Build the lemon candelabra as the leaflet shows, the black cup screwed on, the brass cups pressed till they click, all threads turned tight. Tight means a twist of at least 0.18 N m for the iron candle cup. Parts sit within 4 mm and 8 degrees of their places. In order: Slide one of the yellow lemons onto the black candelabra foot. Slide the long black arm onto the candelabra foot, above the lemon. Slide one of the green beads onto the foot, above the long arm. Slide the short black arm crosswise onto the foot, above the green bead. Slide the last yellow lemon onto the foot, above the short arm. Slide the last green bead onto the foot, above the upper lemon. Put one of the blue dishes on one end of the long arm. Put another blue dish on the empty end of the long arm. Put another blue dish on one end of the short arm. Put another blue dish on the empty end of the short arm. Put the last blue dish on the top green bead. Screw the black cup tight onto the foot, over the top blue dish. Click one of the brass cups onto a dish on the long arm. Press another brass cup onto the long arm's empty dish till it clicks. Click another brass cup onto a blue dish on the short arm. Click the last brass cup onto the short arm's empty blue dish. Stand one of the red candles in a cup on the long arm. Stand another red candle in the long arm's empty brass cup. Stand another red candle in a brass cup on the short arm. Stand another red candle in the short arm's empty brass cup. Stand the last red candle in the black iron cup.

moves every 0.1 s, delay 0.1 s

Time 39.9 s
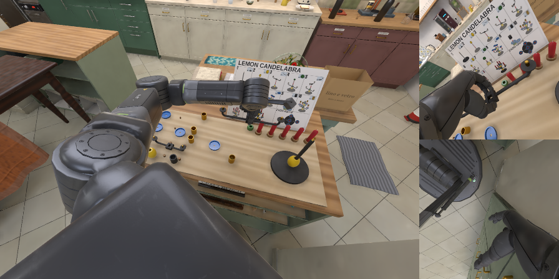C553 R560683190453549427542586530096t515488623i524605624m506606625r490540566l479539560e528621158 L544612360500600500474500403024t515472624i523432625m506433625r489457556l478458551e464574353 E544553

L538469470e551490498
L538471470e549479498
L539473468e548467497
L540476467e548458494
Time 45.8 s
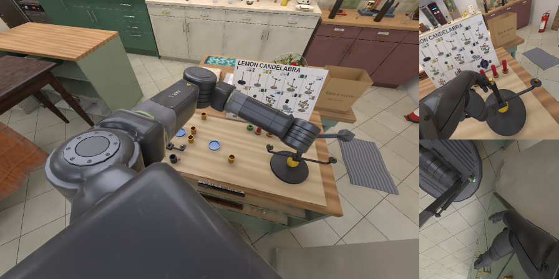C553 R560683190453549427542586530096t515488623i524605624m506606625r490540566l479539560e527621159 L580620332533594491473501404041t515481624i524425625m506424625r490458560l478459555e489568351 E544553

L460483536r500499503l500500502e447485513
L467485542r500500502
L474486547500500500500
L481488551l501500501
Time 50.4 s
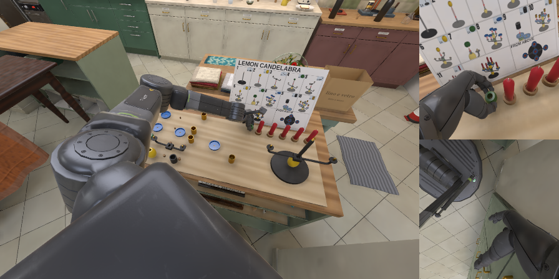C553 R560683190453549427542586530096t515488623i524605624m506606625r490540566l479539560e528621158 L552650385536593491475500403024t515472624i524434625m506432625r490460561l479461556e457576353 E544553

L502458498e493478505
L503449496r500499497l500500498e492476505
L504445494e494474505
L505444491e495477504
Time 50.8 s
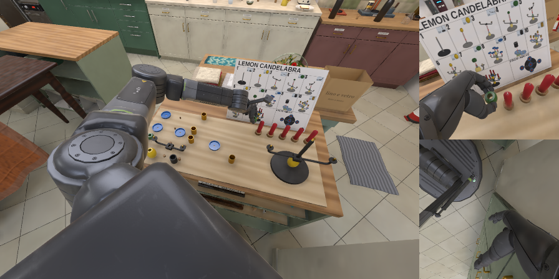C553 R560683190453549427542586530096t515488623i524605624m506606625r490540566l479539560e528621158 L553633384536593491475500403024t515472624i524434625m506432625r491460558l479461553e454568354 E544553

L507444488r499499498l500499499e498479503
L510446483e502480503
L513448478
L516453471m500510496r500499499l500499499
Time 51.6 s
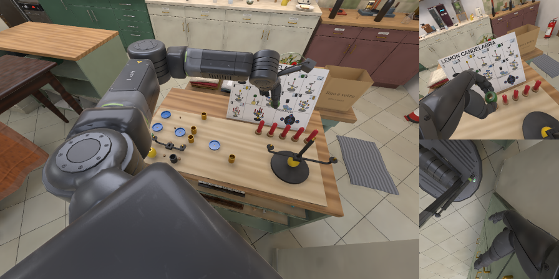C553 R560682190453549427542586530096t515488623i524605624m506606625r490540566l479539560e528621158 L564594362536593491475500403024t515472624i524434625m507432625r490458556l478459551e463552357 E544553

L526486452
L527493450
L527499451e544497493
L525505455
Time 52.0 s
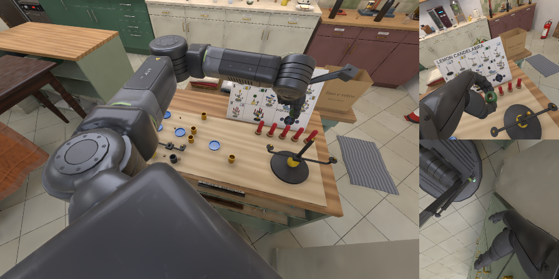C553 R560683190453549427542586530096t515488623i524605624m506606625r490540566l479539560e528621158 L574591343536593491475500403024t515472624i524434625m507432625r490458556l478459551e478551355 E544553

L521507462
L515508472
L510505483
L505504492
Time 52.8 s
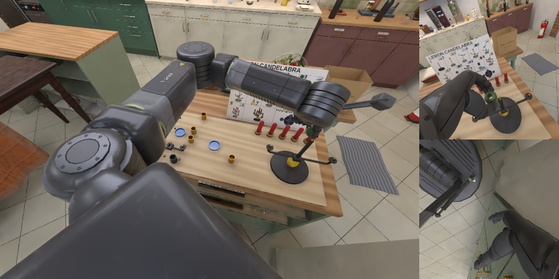C553 R560683190453549427542586530096t515488623i524605624m506606625r490540566l479539560e527621159 L581594330536593491475500403024t515472624i524434625m507432625r490458556l478459551e491553352 E544553

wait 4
L499499501
hold
hold
hold
L507501500
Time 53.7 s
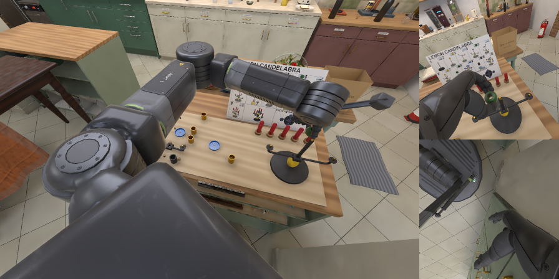C553 R560683190453549427542586530096t515488623i524605624m506606625r490540566l479539560e527621159 L581595330536593491475500403024t515472624i524434625m507432625r490458556l478459551e490553352 E544553

L513503498
L514505497
L512505498e510500496
L507506499e507499497
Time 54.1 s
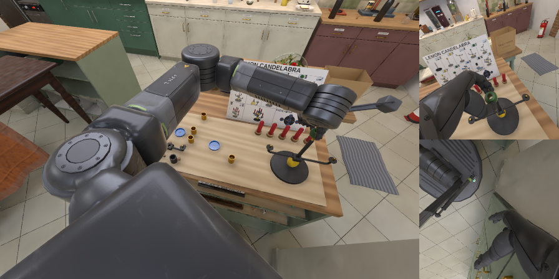C553 R560683190453549427542586530096t515488623i524605624m506606625r490540566l479539560e527621159 L585596329536593491475500403024t515472624i524434625m507432625r490458556l478459551e493554351 E544553

L502507500
L499510501
L499512501
L500513501
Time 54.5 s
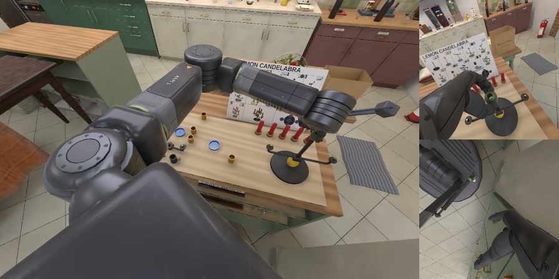C553 R560683190453549427542586530096t515488623i524605624m506606625r490540566l479539560e527621159 L586600329536593491475500403024t515472624i524434625m507432625r490458556l478459551e495555350 E544553

L500512500
L500508500
hold
hold
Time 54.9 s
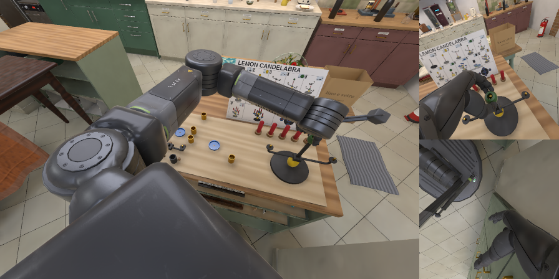C553 R560683190453549427542586530096t515488623i524605624m506606625r490540566l479539560e527621158 L586603329536593491475500403024t515472624i524434625m507432625r490458556l478459551e495557350 E544553

L500505501
L500513501
L500523501
L500530500e500515498
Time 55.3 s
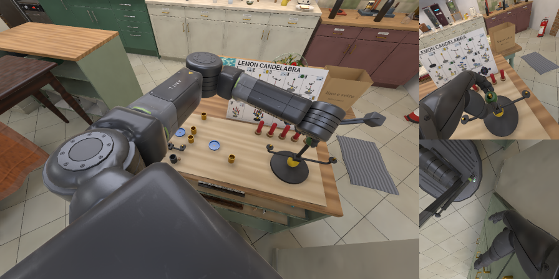C553 R560683190453549427542586530096t515488623i524605624m506606625r490540566l479539560e527621159 L586608329536593491475500403024t515472624i524434625m507432625r490458556l478459551e495560350 E544553

L500536500e501517497
L499539500e502517496
L499536500e501518496
L500529500
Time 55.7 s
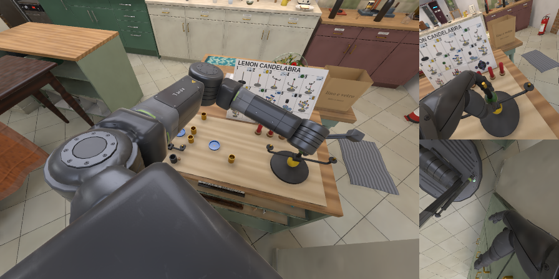C553 R560683190453549427542586530096t515488623i524605624m506606625r490540566l479539560e527621159 L586623329536593491475500403024t515472624i524434625m507432625r490458556l478459551e495567348 E544553

L500520501
L499512501t501486496i499507498m499508497r500499500l500499500
L499505501t500495499i500502499m500503499l500499500
Lt500501500i500499500m500499500r500501500l500501500
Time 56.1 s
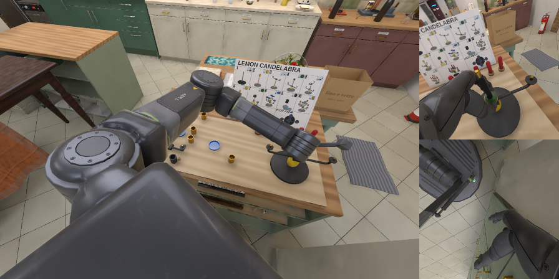C553 R560683190453549427542586530096t515488623i524605624m506606625r490540566l479539560e527621159 L586629329536593491475500403025t516473624i524434625m506432625r490457556l478458551e495570348 E544553

Lt500501500i500499500r500501500l500501500
L499496501t500501500i500498500m500498500
L497488501t500502500i500498500m500497500
L494479502t500505500i500493500m500494500r500500501l501500501
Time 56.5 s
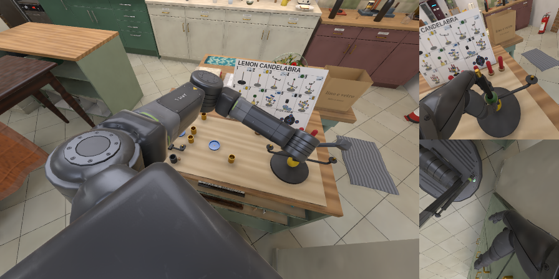C553 R560683190453549427542586530096t515488623i524605624m506606625r490540566l479539560e527621159 L586628329536593491475500403029t516475624i524432625m506430625r490458556l478459551e495570348 E544553

L486471504500505501500t500509500i499490500m500493500r500502503l501502503e483482511
L478466506500510501500t500503500i499496500m500499500r500501506l501501505e472475515
L472471508500515502500t500503500i500498500m500498500r500501504
L470481507501518502500r500500503l500500502
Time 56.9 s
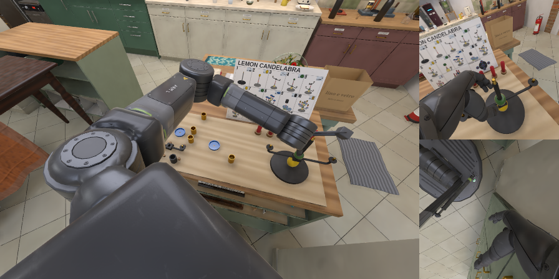C553 R560683190453549427542586530096t515488623i524605624m506606625r490540566l479539560e527621159 L580617331535593488467500406042t515481624i523424625m506425625r490460560l478461555e489564352 E544553

L471491507501520502500r500500502l500500502
L473495507501520502500r500500502
L473498507501521502500t500501500r500500502
L473500507501521502500r500500502l501500502
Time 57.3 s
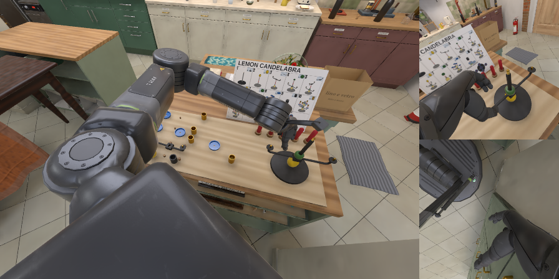C553 R560683190453549427542586530096t515488623i524605624m506606625r490540566l479539560e528621158 L568613333528594481443500418043t515482624i524424625m506424625r490460563l478461557e472559356 E544553

L474503506501520502500r500500502
L474504506501520502500r500500502e466490499
L474505506502520502500l500500501
L474504507502520501500
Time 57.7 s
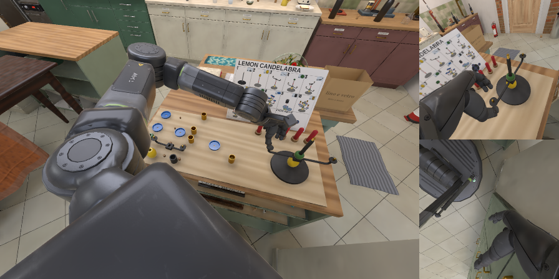C553 R560683190453549427542586530096t515488623i524605624m506606625r490540566l479539560e528621158 L556615336518596477420500440044t515483624i524424625m506424625r490460566l479461559e453554356 E544553

L474504506502520501500
L475504506502520501500
L475505506502521502500
L475505506502521502500
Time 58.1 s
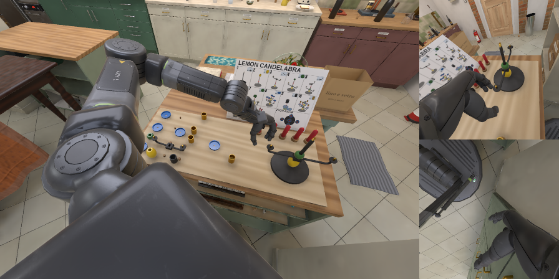C553 R561682190453549427542586530096t515488623i524605624m506606625r490540566l479539560e528621158 L546616338511596475408501461044t515483624i524424625m506424625r490460566l479461560e445552355 E544553

L475504506502520501500
L476504505502519500500
L485502503502513500500
hold
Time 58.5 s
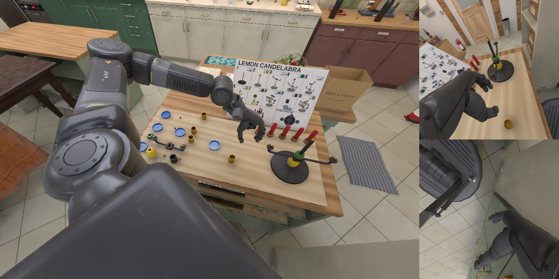C553 R561682190453549427542586530096t515488623i524605624m506606625r490540566l479539560e528621158 L536618340504597476401501487044t515483624i524424625m506424625r490460566l479461560e435551352 E544553

L501500500
hold
hold
hold
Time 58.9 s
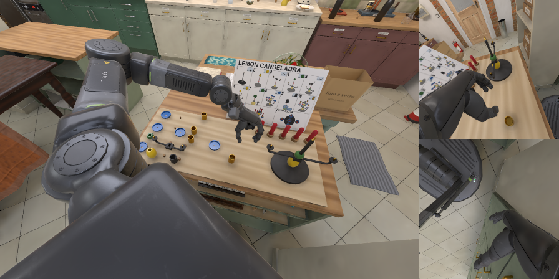C553 R561682190453549427542586530096t515488623i524605624m506606625r490540566l479539560e528621158 L535618340503597477401500488044t515483624i524424625m506424625r490460566l479461560e435551352 E544553

hold
L502500500
hold
hold
L501500500
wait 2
L491502502501508500500
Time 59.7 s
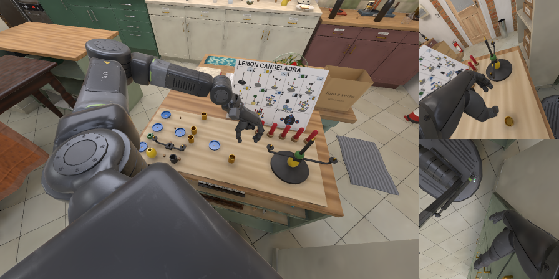C553 R561682190453549427542586530096t515488623i524605624m506606625r490540566l479539560e528621158 L536618340503597477401500488044t515483624i524424625m506424625r490460566l479461560e435552352 E544553

L481503504501516500500
L474504505502520500500
L474504505502520500500
L474505505502520500500
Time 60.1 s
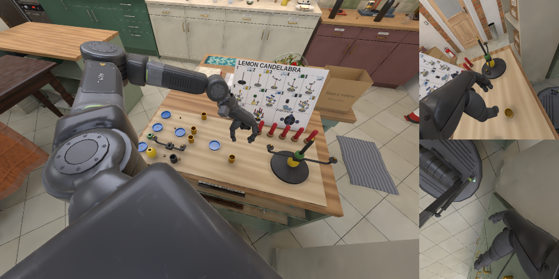C553 R560682190453549427542586530096t515488623i524605624m506606625r490540566l479539560e528621158 L529620341499598478400501505044t515483624i524424625m506424625r490460566l479461560e431553351 E544553

L475505505502520500500
L475505505503520500500e491499496
L475504506503520500500e492499496
L474504506502521499500e494499497
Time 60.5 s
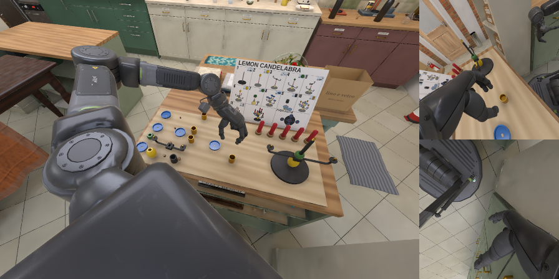C553 R561682190453549427542586530096t515488623i524605624m506606625r490540566l479539560e528621158 L518622343494598482405500532044t515483624i524424625m506424625r490460566l479461560e427553349 E544553

L474505505502521499500
L474505505502521499500
L474505505502520500500
L475505505502520499500
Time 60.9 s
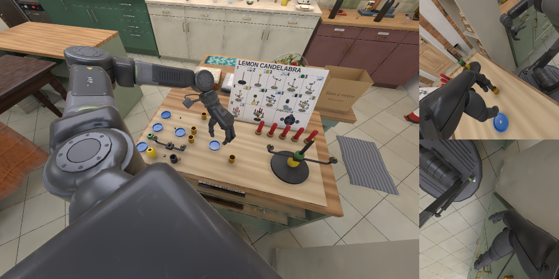C553 R561682190453549427542586530096t515488623i524605624m506606625r490540566l479539560e528621158 L506624346492599488420500560044t515483624i524424625m506424625r490460566l479461560e423554347 E544553

L475504505502520499500
L474504505501520499500
L474504505501520499500
L475505505501520499500
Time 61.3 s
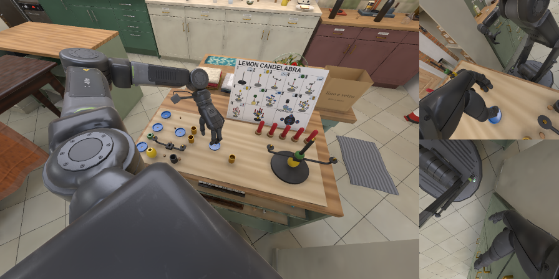C553 R561682190453549427542586530096t515488623i524605624m506606625r490540566l479539560e528621158 L495626348491599493440500580044t515483624i524424625m506424625r490460566l479461560e421554345 E544553

L474504505502520498500
L474505505501520498500
L474504505501520499500
L474505505501521499500
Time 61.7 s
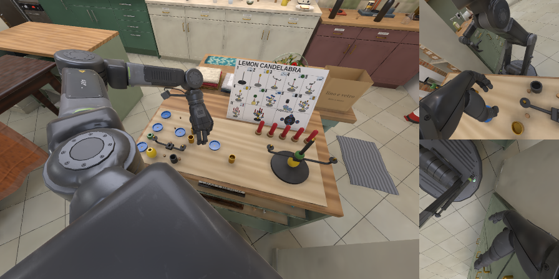C553 R561682190453549427542586530096t515488623i524605624m506606625r490540566l479539560e528621158 L484628350493600497464500593044t515483624i524424625m506424625r490460566l479461560e419554344 E544553

L474504506501521498500
L474505505500520498500
L474506505500520498500
L475508505500520499500
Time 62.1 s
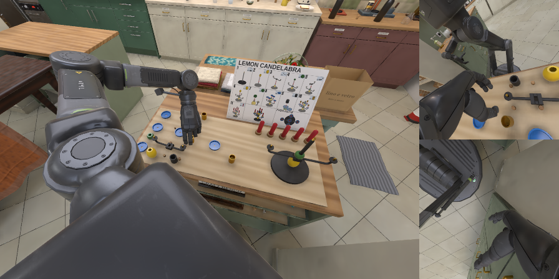C553 R561682190453549427542586530096t515488623i524605624m506606625r490540566l479539560e528621158 L475630352495600499488500599044t515483624i524424625m506424625r490460566l479461560e417554343 E544553

L475509506500520499500
L474511506500520498500
L471514506500519498500
L470519506500517499500
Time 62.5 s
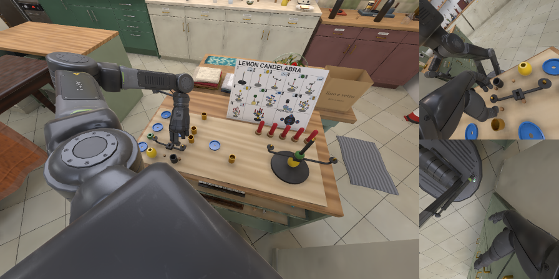C553 R561682190453549427542586530096t515488623i524605624m506606625r490540566l479539560e528621158 L462634355499600500519500598044t515483624i524424625m506424625r490460566l479461560e414555341 E544553

L472522506500513499500
L479521504500508499500
L488516503500504500500
L496509501
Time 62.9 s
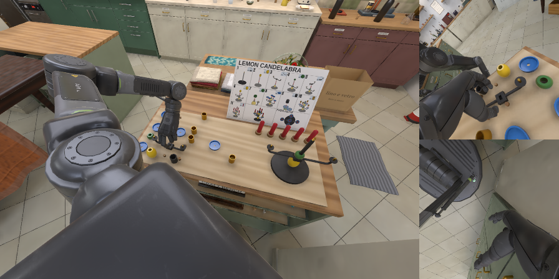C553 R561682190453549427542586530096t515488623i524605624m506606625r490540566l479539560e528621158 L452643357501600500535500594044t515483624i524424625m506424625r490460566l479461560e413556340 E544553

L500504499
L502501499
hold
hold
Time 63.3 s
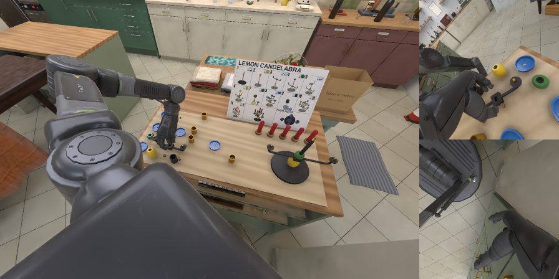C553 R561682190453549427542586530096t515488623i524605624m506606625r490540566l479539560e528621158 L451645357500600500535500594044t515483624i524424625m506424625r490460566l479461560e414556341 E544553

L501499500
hold
hold
hold
L502498500
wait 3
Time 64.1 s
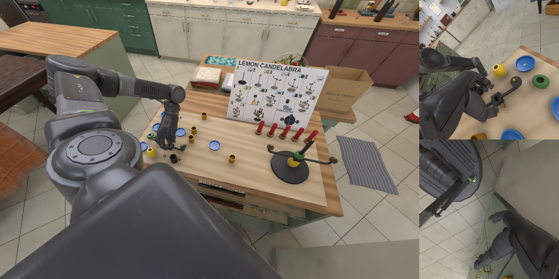C553 R561682190453549427542586530096t515488623i524605624m506606625r490540566l479539560e528621158 L452645357500600500535500594044t515483624i524424625m506424625r490460566l479461560e414556340 E544553

L501504500t500498500i500503500m500503500
L501510500t500497500i500501500m500501500
L502515500t500489499i499505500m500505499r500500498l500500498e508502506
L502516500t500496500i500504500m500504500r500500501l501500500e509503506
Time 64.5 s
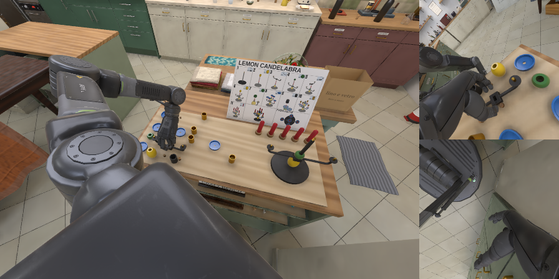C553 R561682190453549427542586530096t515488623i524605624m506606625r490540566l479539560e528621158 L451647357500600500535500594040t515481624i524426625m506425625r490460566l479461560e414556341 E544553

L502513501t500493500i500509500m500509500r500500501e507502505
L501510500t500501500i500501500m500500501l500500501
Lt500493499i499504499m500502499r500500499l500500499
Lt502484496i499507498m500506497r500500497l500500497
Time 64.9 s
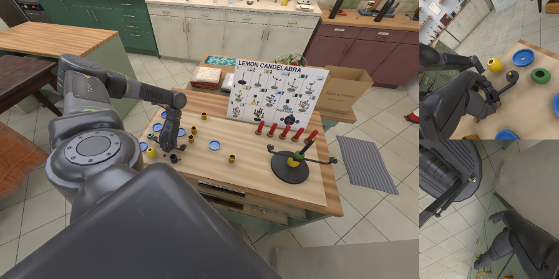C553 R561682190453549427542586530096t515488623i524605624m506606625r490540566l479539560e528621159 L452652357500600500535500594029t514474624i524430625m506430625r490460566l479461559e417557343 E544553

Lt503478493i499511497m499510496
Li499511497r500500497l501500497
L500500500t504479494i498513497m499511497r500500497l501499498
Lt504480494l501499498
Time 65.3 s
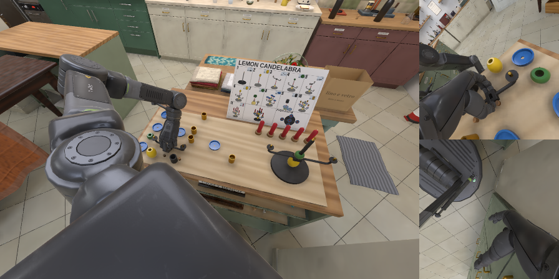C553 R561682190453549427542586530096t515488623i524605624m506606625r490540566l479539560e528621158 L452652357500600500535500594025t513471623i524431625m506431624r490460563l479461556e417557343 E544553

L500499500r500500497l500500498
L501497500t504479493r500500497l500500498
L502490500
L505481500500499500500m500510496r499499497l500499498
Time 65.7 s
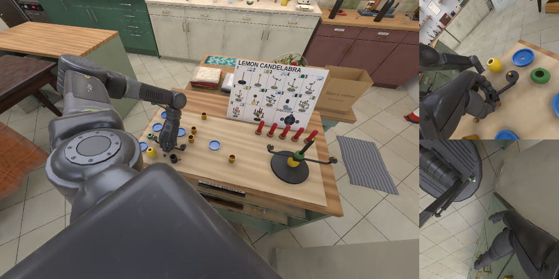C553 R561682190453549427542586530096t515488623i524605624m506606625r490540566l479539560e528621158 L452651357500600500535500594024t514471623i523432625m506432625r491460559l479460553e417557343 E544553

L517472498500496500500t503482495i499511497m500508497
L531466495500493500500t502486496i500509498m500506498l500499498
L543466493500487500500t502485496m500507498r500499499l500499499
L550471492500483500500t502482494i499511497m500508497
